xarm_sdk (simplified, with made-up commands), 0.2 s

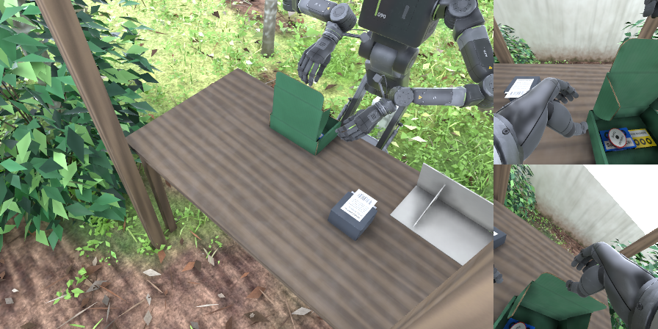R 586 -15 1151, 26 -1 -97, 97 -1 26, 30, tips 15 24 125, 21 69 126, 4 69 125, -13 69 122, -28 72 109. L 537 117 977, 18 -64 -74, -98 -17 -10, 57, tips 15 -11 124, 21 -82 125, 4 -83 125, -12 -84 122, -27 -85 109. Base. Camera 1472 490 1898, -46 -43 -77, -68 74 -1
right.set_servo_cartesian([586.4, -14.6, 1151.3, 165.0, 0.2, 89.5])
right.set_gripper_position(269)
right.move_thumb(15.2, 24.0, 124.7)
right.move_index(21.3, 69.4, 125.6)
right.move_middle(4.1, 69.4, 125.5)
right.move_ring(-12.6, 69.5, 121.8)
right.move_little(-27.5, 71.9, 109.1)
left.set_servo_cartesian([537.3, 117.3, 976.8, -172.7, -41.3, -85.0])
left.set_gripper_position(503)
left.move_thumb(14.9, -10.9, 124.1)
left.move_index(21.1, -82.5, 125.4)
left.move_middle(4.3, -83.0, 125.1)
left.move_ring(-12.1, -83.6, 121.5)
left.move_little(-27.2, -85.4, 109.3)
base.move(0.0, 0.0, 0.0)

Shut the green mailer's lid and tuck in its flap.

right.set_servo_cartesian([587.1, -14.7, 1150.9, 165.0, 0.1, 89.6])
right.set_gripper_position(266)
right.move_thumb(15.3, 24.0, 124.7)
right.move_index(21.3, 69.4, 125.2)
right.move_middle(4.1, 69.8, 125.5)
right.move_ring(-12.6, 70.1, 121.9)
right.move_little(-27.2, 71.9, 109.1)
left.set_servo_cartesian([592.1, 113.8, 974.0, -171.7, -44.4, -85.8])
left.move_thumb(15.0, -10.4, 124.1)
left.move_index(21.1, -82.1, 125.4)
left.move_middle(4.3, -83.2, 125.1)
left.move_ring(-12.1, -83.8, 121.5)
left.move_little(-27.4, -86.3, 109.2)
base.move(0.3, -0.2, 0.0)
